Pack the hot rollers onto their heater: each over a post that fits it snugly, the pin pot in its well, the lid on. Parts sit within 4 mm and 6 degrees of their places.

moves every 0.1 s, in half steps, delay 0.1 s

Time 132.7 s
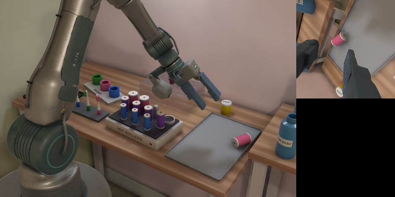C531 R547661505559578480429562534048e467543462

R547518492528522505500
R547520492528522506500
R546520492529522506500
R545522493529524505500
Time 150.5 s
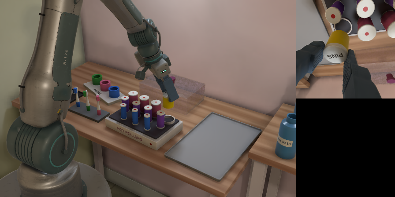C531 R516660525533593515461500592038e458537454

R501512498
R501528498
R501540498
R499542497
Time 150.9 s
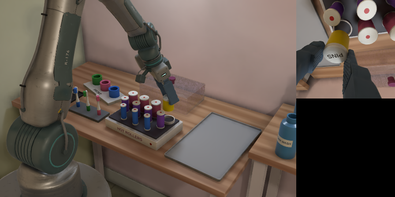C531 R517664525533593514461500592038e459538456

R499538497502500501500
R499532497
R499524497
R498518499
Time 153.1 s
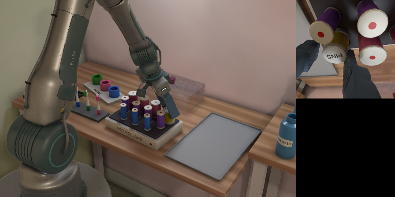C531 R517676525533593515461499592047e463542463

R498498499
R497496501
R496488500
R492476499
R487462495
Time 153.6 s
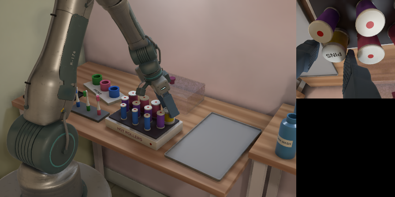C531 R516674526533593515461499592047e463542463

R484452491
R490444509500496500500
R498438536501490498493
R506448568501482498500
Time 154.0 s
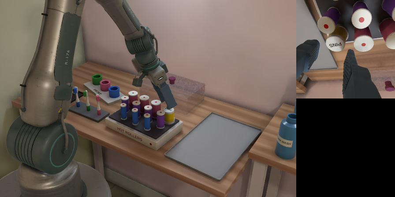C531 R514663528533593516458499591047e458538457

R509464590502476496500
R512482605502472496500
R512490608504470498500
R512498607505472496500
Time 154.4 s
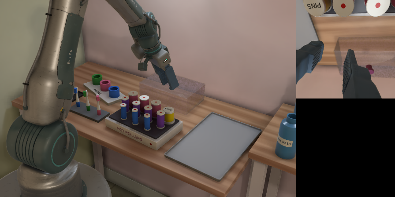C531 R516658546531592522444500583040e459541462

R512504607505472496500
R511512606504470495500
R511518606504470496500
R510522589504476496500
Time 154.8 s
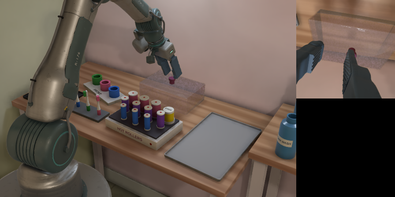C531 R518660569528591530427500569040e464549475

R506524567506482497500
R505516537504490499500
R503504513
hold
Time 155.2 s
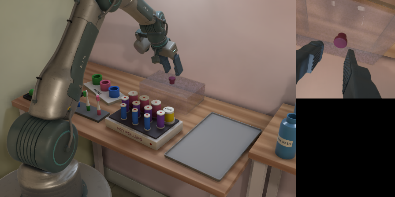C531 R520664582526590534420500560040e467558484

hold
hold
hold
R500510497
R500520497
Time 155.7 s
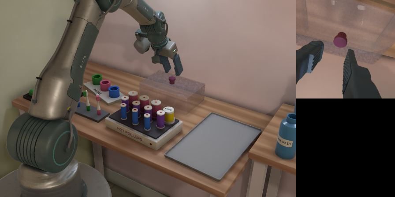C531 R520664582526590535420500560040e468558485

R499530498
R499532498
R499530498
R500522497
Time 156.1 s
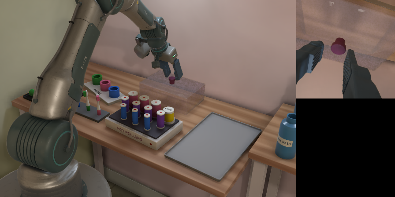C531 R520670582526590535420500560040e468560486

R500512497
R500504497
R500500497
R500498497500498500460
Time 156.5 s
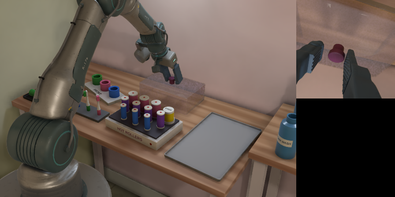C531 R520674582526590535420500560040e469562488

hold
hold
hold
R499494498
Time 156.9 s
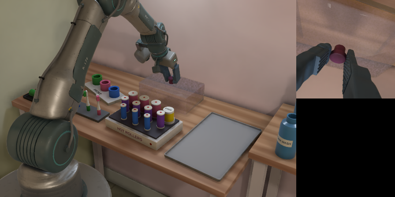C531 R520674582526590535420500560027e469562488

R499478498
R498456497
R497438492
R494428485
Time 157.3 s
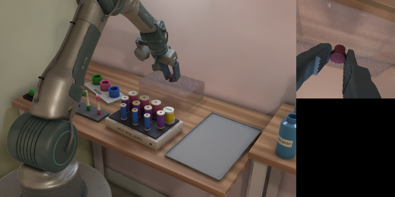C531 R520671582526590535420500560026e468560486

R487426472500502500500
R480426460
R474432449
R471438442
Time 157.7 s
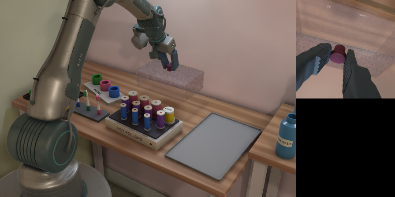C531 R517656577526590535420500561026e464552478

R469448436500502500500
R465454431
R463460430
R463464427
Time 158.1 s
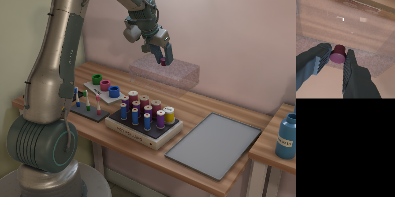C531 R510645564527590535421500561026e458542465

R461472424498502501500
R460478422
R459486423499502498500
R461494421
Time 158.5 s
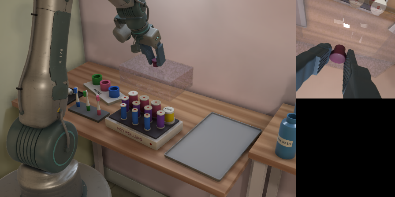C531 R501639547527590535421499562026e449533447

R460506424498502501500
R463516427
R472524443498502501500
R480526460
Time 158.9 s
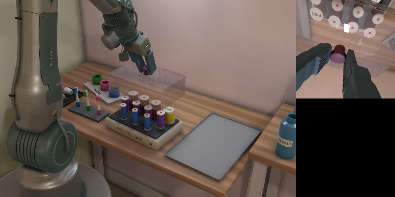C531 R494641533527590534422500563026e445531438

R489516480
R496504493500500500500
R499496498
hold
R499498498
